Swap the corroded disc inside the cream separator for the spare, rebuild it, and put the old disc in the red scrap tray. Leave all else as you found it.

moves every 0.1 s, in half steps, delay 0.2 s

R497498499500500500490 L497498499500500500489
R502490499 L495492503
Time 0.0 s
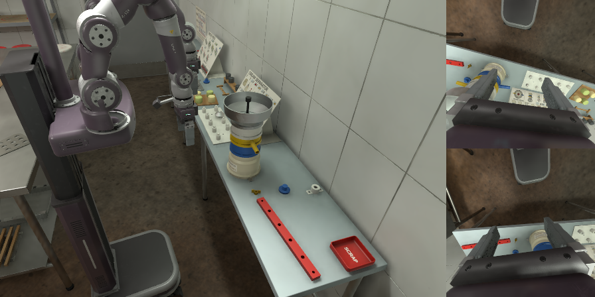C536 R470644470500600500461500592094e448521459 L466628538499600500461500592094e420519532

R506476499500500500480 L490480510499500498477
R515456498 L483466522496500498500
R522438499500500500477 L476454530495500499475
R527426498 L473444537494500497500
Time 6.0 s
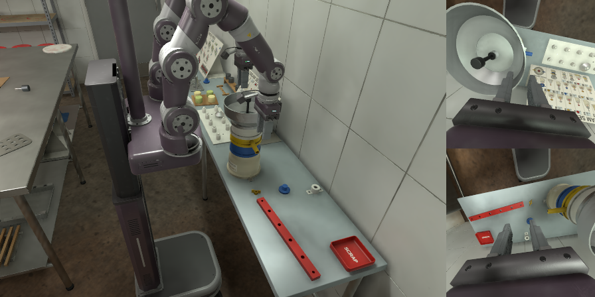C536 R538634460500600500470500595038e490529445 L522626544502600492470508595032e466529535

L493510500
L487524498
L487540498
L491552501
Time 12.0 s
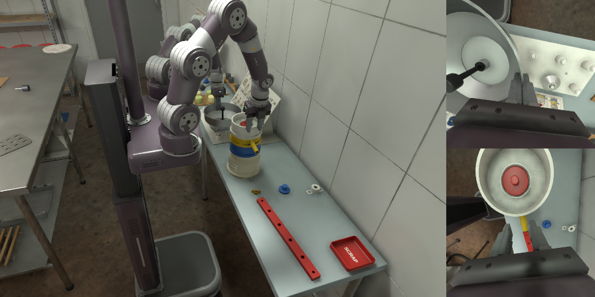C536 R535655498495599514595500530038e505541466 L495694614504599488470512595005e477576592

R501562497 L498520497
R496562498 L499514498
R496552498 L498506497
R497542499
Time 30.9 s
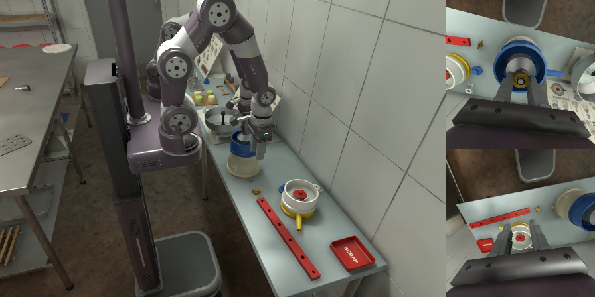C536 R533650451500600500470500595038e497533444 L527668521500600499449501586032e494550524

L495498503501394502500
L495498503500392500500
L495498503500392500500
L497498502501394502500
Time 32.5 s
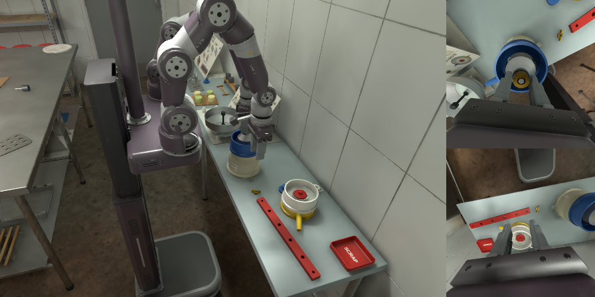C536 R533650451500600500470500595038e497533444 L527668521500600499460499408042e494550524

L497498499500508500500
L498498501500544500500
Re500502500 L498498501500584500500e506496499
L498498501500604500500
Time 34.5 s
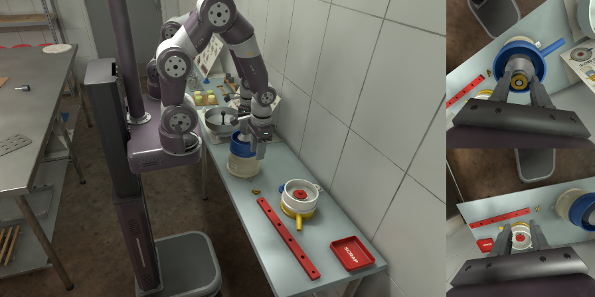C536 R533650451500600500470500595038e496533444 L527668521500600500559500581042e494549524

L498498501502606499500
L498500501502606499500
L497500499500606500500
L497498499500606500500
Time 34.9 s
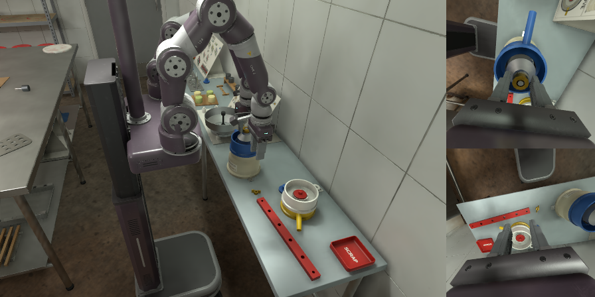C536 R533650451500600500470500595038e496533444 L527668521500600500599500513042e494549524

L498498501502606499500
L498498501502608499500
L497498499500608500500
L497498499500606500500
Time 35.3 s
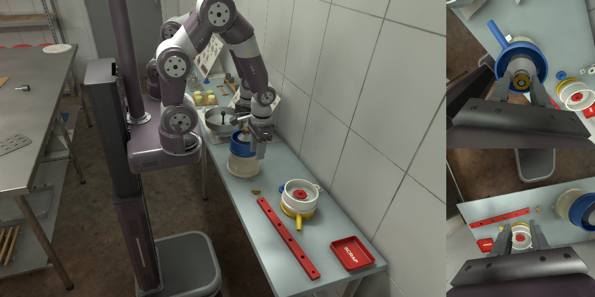C536 R533649451500600500470500595038e496533444 L527668521500600500584500446042e494549524

L498498501500598500500
L498498501500562500500
hold
L497498499499502498500
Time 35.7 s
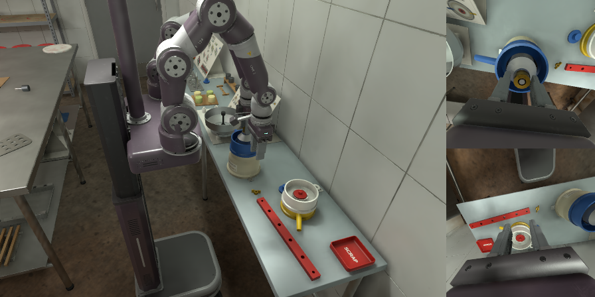C536 R533650451500600500470500595038e496533444 L527668521499600500522500403042e494549523

L497498499499500498478
L497500502
L497500502
hold
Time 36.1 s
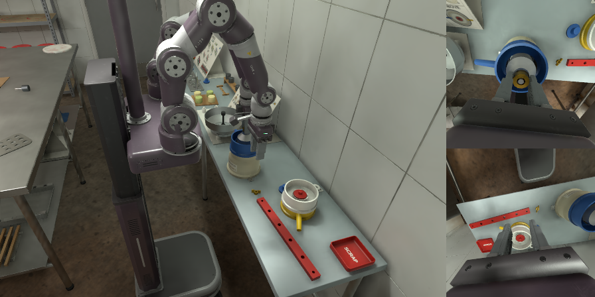C536 R533649451500600500470500595038e496533444 L527668521500600500521500402031e494549524

L497500502500492500500
L497500502500454500500
L497500502500414500500
L497500502500396500500
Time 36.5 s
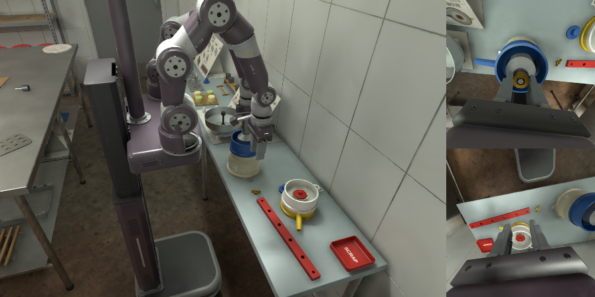C536 R533650451500600500470500595038e496533444 L527668521500600500535500406031e494549524

L498500501500394500500
L498500501500394500500
L497500502500392500500
L498500504500392500500
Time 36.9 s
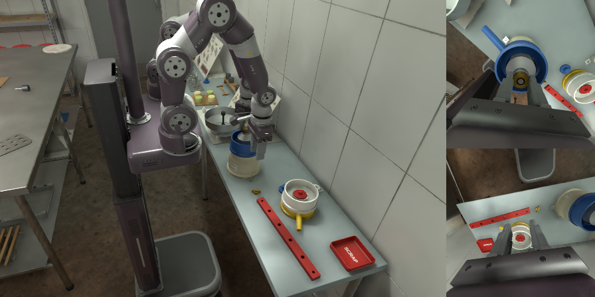C536 R533650451500600500470500595038e496533444 L527668521500600500591500458031e494549524

L498500504500392500500
L498500504500392500500
L498500504500392500500
L498500504502392499500
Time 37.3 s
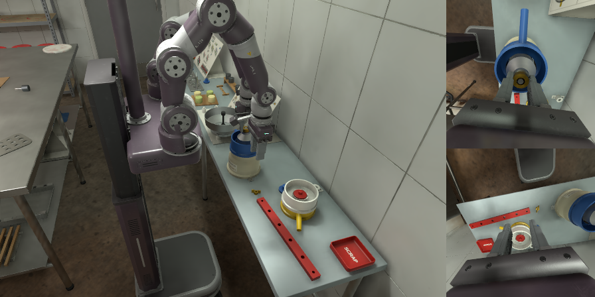C536 R533650451500600500470500595038e496533444 L527667521500600499593500538031e494549524

L497500502502394499500
L497500502502394499500
L498500504502392499500
L498500504502392499500
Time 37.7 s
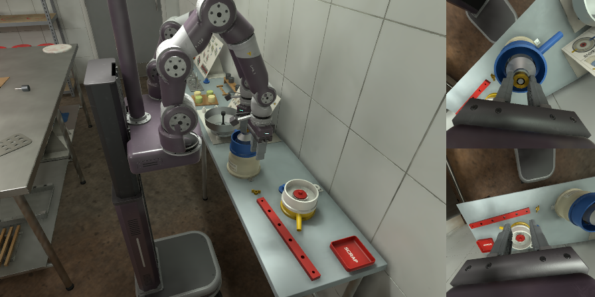C536 R533650451500600500470500595038e496533444 L527667520500600500546501589031e494549524

L498500504502392499500
L498500504502392499500
L498500504502394499500
L498500504503394501500
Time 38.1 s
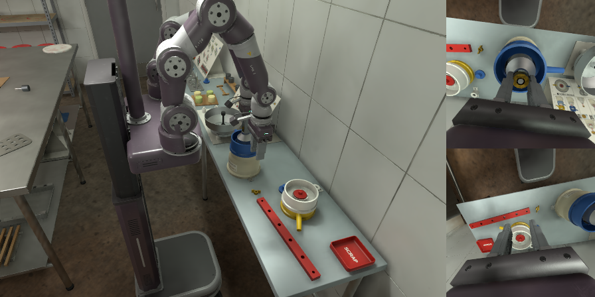C536 R533650451500600500470500595038e496533444 L527667520500600499458501591031e493549524

Re500502500 L498500504501392502500e508498498
L498500504501392502500
L497500502503392501500
L495500503502392499500
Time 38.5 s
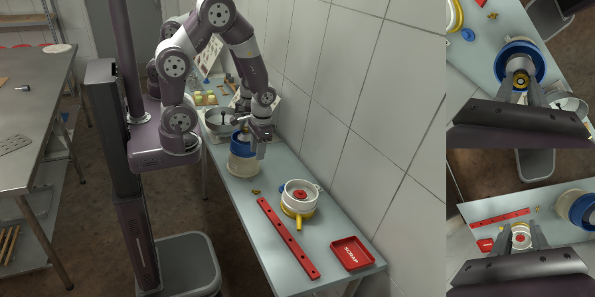C536 R534649451500600500470500595038e496533444 L527667521500600499405500532031e494549524

L495500503500394500500
L497500502500394500500
L497500502501394502500
L497500502501392502500
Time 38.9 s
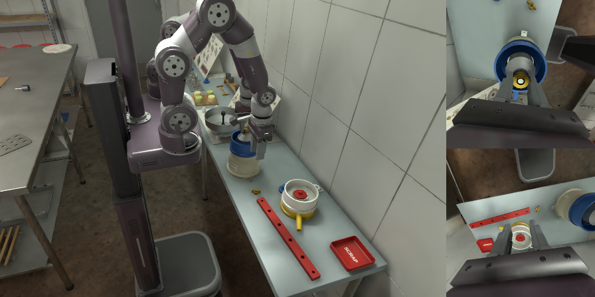C536 R533649451500600500470500595038e496533444 L527667521500600499411500454031e494549524

L497500502500400500500
L497500502502438499500
hold
hold
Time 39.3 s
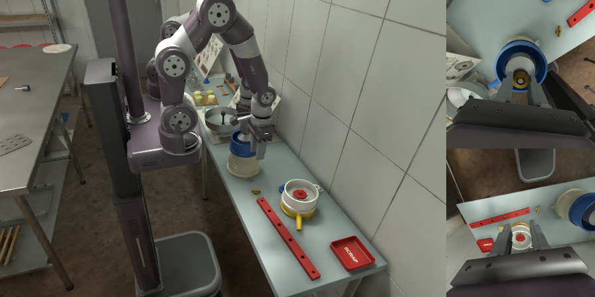C536 R533650451500600500470500595038e496533444 L527667521500600499459499409031e494549524

hold
L498500504500500500511
hold
hold
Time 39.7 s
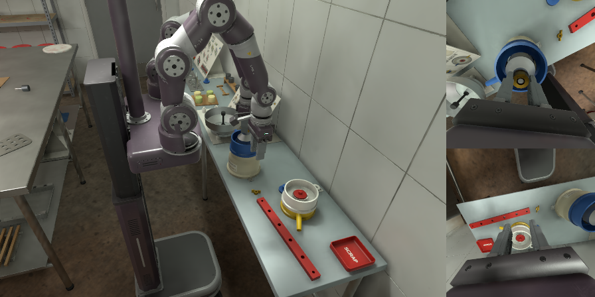C536 R533650451500600500470500595038e496533444 L527667521500600499460499408031e494549524

hold
L497498499502524499500
L497498499502568499500
L497498499500596500500
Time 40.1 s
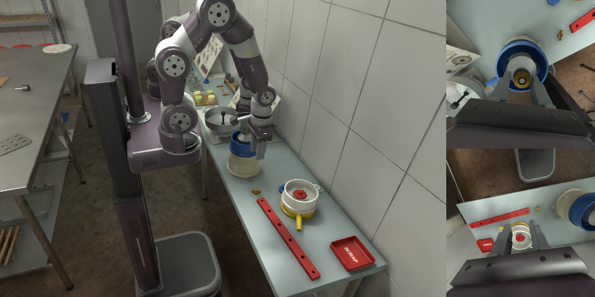C536 R533649451500600500470500595038e496533444 L527667521500600500454500411042e494549524

L498498501500606500500
L498498501500606500500
L498498501500606500500
L497500499502606499500
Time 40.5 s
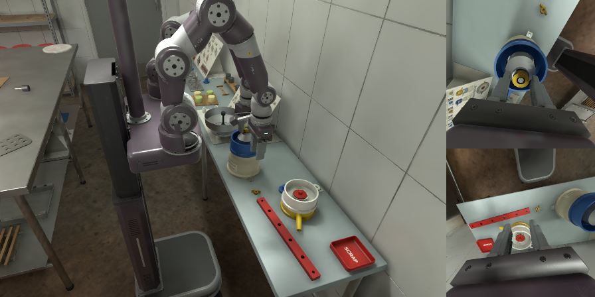C536 R533649451500600500470500595038e496533444 L527667521500600500409500459042e494549524

L497500499502606499500
L497498499500606500500
L498498501500608500500
L498498501500608500500
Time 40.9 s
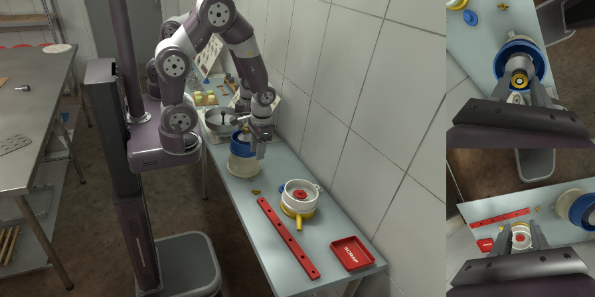C536 R533649451500600500470500595038e496533444 L527668521500600500411500546042e494549523

L498498501500606500500
L498498501500606500500
L497498499500606500500
L497498499500606500500
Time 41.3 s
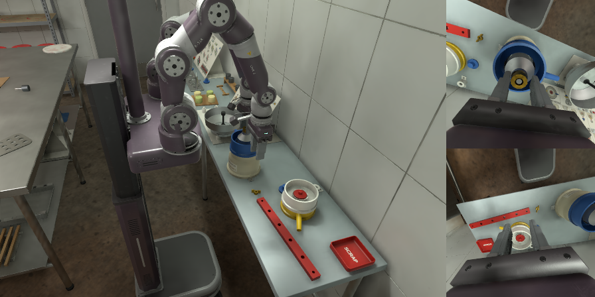C536 R533650451500600500470500595038e496533444 L527667521500600500463500593042e494549524

L498500501502606499500
L498500501502606499500
L497498499500608500500
L496498500500608500500
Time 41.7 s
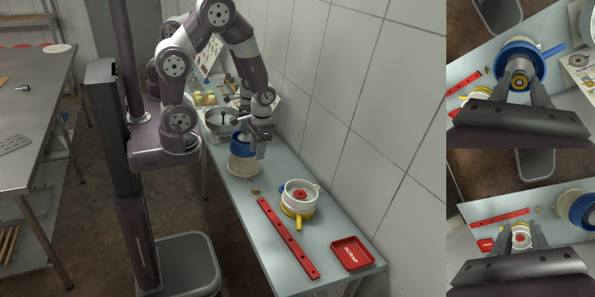C536 R533649451500600500470500595038e496533444 L527668521500600500550500586042e494549524

L498498501502606499500
L498498501502606499500
L497498499500606500500
L497498499500606500500
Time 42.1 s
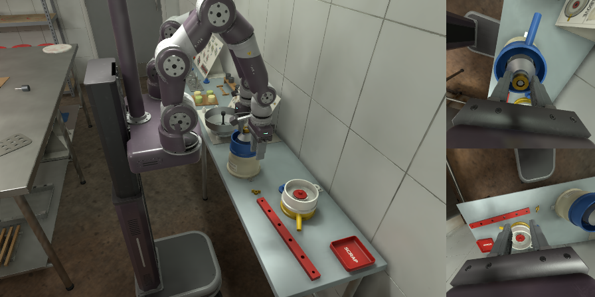C536 R533649451500600500470500595038e496533444 L527667521500600500595500533042e494549524

L498498501500606500500
L498500501500606500500
L498500501502606499500
L496498500502608499500
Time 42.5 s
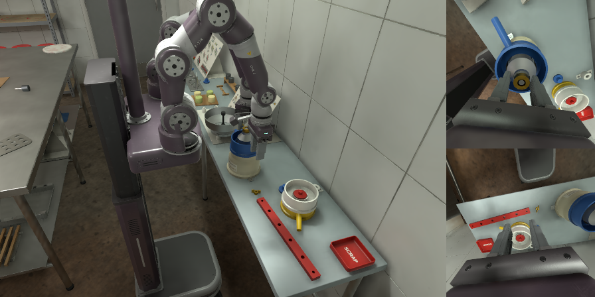C536 R533650451500600500470500595038e496533444 L527668521500600500584500446042e494549524

L496498500500608500500
L498498501500582500500
L498498501500538500500
hold
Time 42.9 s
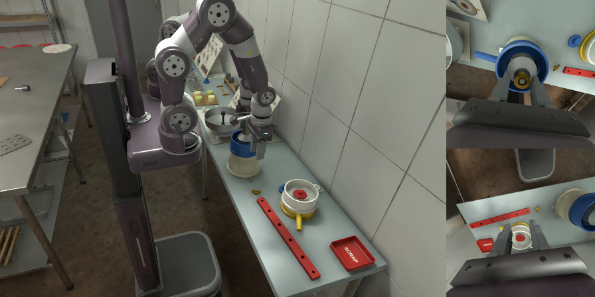C536 R533649451500600500470500595038e496533444 L527667521500600500525500403042e494549524

hold
L497498499499500498478
hold
hold
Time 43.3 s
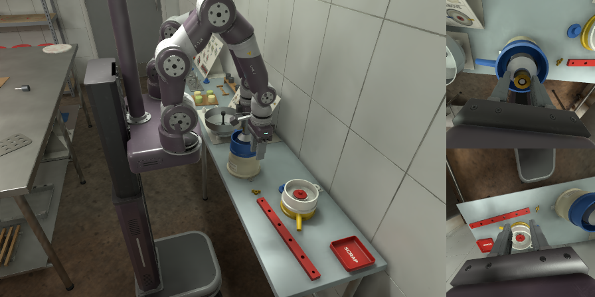C536 R533650451500600500470500595038e496533444 L527667521500600500521500402042e494549524

hold
L498500501500476500500
L498500501500434500500
L498500501500404500500
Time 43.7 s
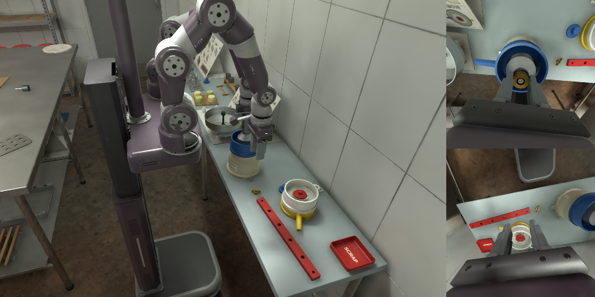C536 R533649451500600500470500595038e496533444 L527667521500600500528500404031e494549524

L498500501500396500500
L497500502500396500500
L497500502499396498500
L497500502499396498500
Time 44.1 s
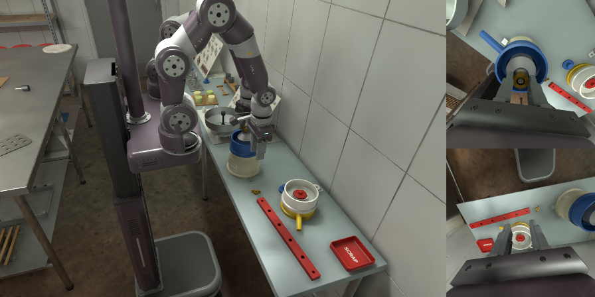C536 R533650451500600500470500595038e496533444 L527667521499600500586501449031e494549524

L498500504500396500500
L499500503500394500500
L499500503502394499500
L498500504502396499500
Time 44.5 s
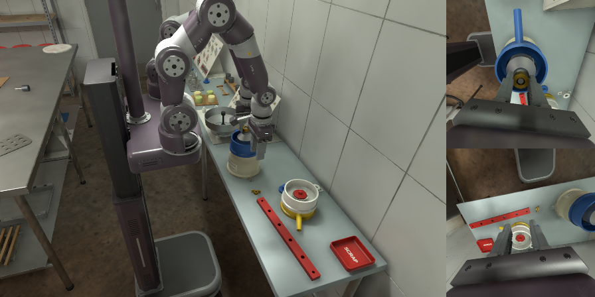C536 R533650451500600500470500595038e496533444 L527667521499600499597501525031e494549524

L498500504502396499500
L498500504502396499500
L498500504502396499500
L498500504502396499500
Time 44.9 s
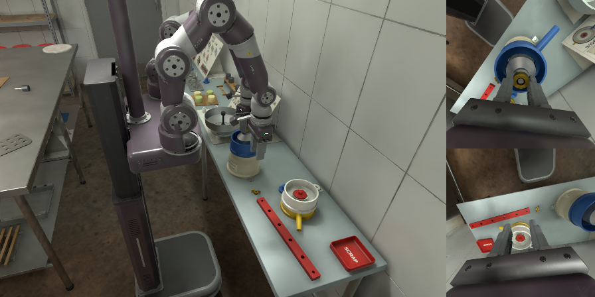C536 R533650451500600500470500595038e496533444 L527667521499600499558501581031e494549524

L498500504502394499500
L498500504502394499500
L497500502502396499500
L497500502503396501500
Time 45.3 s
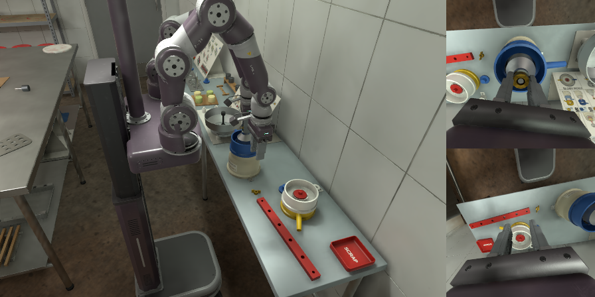C536 R533650451500600500470500595038e496533444 L527667521500600499473501596031e493549524

L497498502500396500500
L497498502500396500500
L497498502500396500500
L496498500500396500500
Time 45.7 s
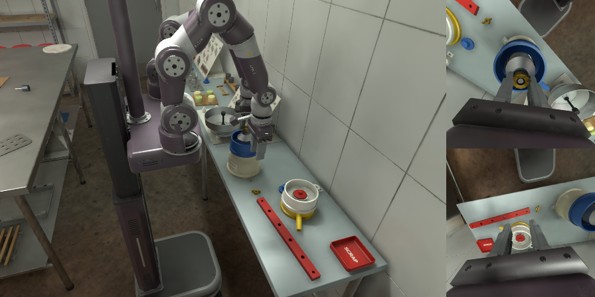C536 R533650451500600500470500595038e496533444 L527667521500600500413500548031e493549524

L497498499499396498500
L498498501499396498500
L497498502500396500500
L496498500500394500500
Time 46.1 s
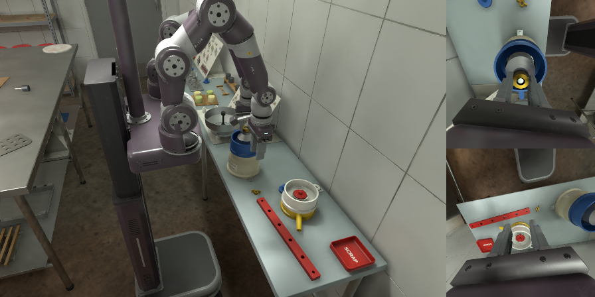C536 R533649451500600500470500595038e496533444 L527667521500600500402500482031e493549524

L497498499500394500500
L498494501500420500500
L498482501500462500500
L498478501
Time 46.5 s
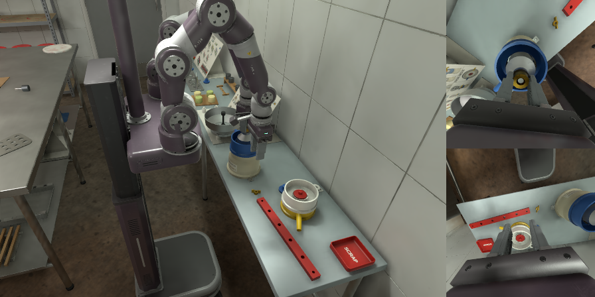C536 R533649451500600500470500595038e496533444 L527667521500600500447500415031e493549524

L497482502
L498488501
L499492498
hold
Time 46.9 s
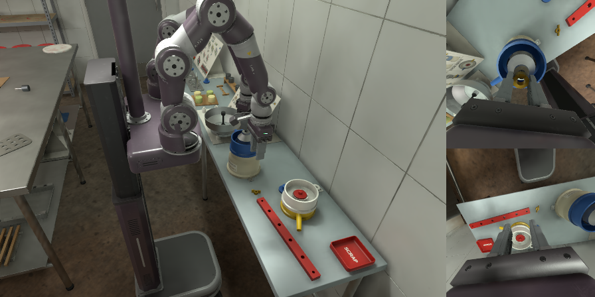C536 R533649451500600500470500595038e496533444 L527663521500600500450500413031e491547524

hold
L497498502
hold
hold
Re489508497 L497482499e482496501
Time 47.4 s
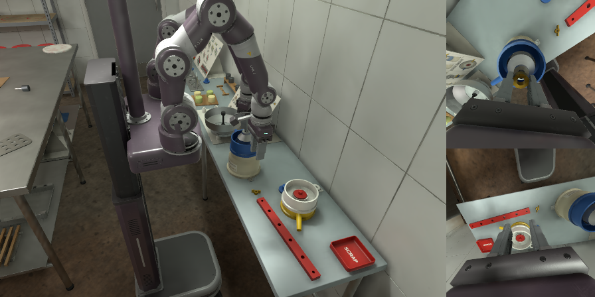C536 R533650451500600500470500595038e496533444 L527663521500600500450500413031e491546524

L497464499
L495456503
L493458504
L495468503500504500500
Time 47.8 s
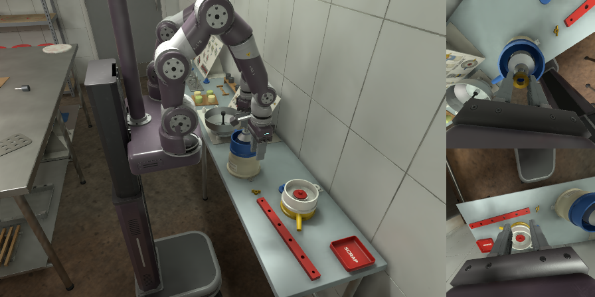C536 R533650451500600500470500595038e495534444 L527659521500600500450500413031e487545524

L496478505500508500500
L493482508500516500500
L488482511500524500500
L481492516500530500500
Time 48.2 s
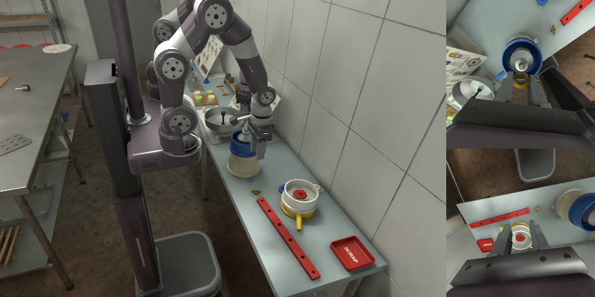C536 R533650451500600500470500595038e495534444 L526652522500600500446500416031e482540525

L475504521500534500500
L471522526500536500500
R497498502500500500504 L470540531500536500500
R496498516 L467558535501536502500
